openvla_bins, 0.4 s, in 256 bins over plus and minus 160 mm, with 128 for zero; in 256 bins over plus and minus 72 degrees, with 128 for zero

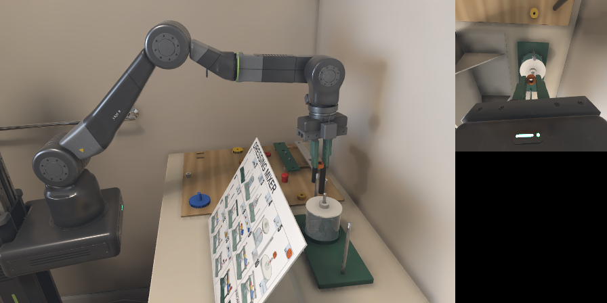R 236 26 850, 6 92 38, 97 -14 17, 19. Base. Camera 632, -5 -89 -44

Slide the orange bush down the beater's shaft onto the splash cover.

136 156 117 128 134 131 32 128 128 128
